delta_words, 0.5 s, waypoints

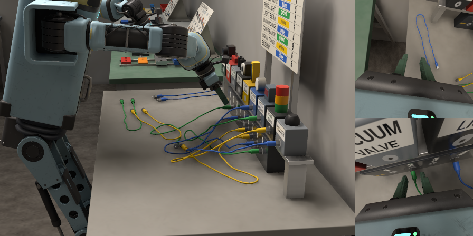R 175 573 1819, 53 84 4, 10 -1 -100, 33. L -73 458 2192, 56 83 -2, -4 0 -100, 33. Base. Camera 649, 0 33 94, 100 0 0

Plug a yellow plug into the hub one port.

R left 65 up 35 near 56 tipaway 0 L left 7 down 18 near 65 cw 48 B500500500
